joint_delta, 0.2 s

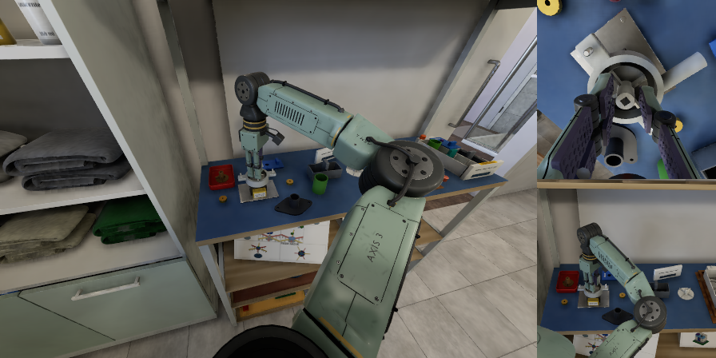R joints 43 110 -78 92 111 -101 -16, 734 54 95, 0 0 -100, 93 -37 0, 25. Torso joints 571. Camera 242 2 452, 78 2 -63, 3 -100 0

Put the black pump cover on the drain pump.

R498503504494503494498500
